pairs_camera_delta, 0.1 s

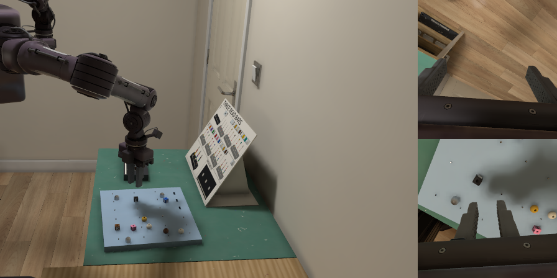R -236 135 1431, -8 93 36, 79 28 -54, 25. L -679 -301 1857, -9 93 36, -61 -33 72, 110. Base. Camera 764, 8 -93 -36

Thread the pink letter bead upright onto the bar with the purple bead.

R: position x=+5 y=+30 z=-48 rotation rx=-0.7 ry=+7.0 rz=+2.7 | L: position x=+0 y=+0 z=+0 rotation rx=+0.1 ry=+0.0 rz=+0.0 | base forward=+0 left=+0 turn_left=+0.0
